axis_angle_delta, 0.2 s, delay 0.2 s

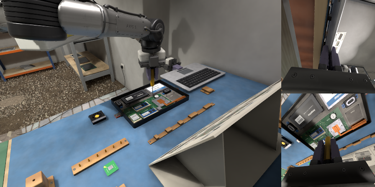R 543 -137 140, 1 0 -100, 91 41 1, 16. L 639 231 12, 75 -66 0, 0 0 100, 5. Base. Camera 659 -672 406, -26 80 -54, 96 26 -7

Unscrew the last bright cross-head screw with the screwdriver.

right position: 0.2 0.0 -0.1; rotation: 0.00 0.00 -1.00 56.3; gripper: 0.0
left position: 0.0 0.0 0.0; rotation: -0.28 -0.96 -0.08 0.3; gripper: 0.0
base: 0.0 0.0 0.0
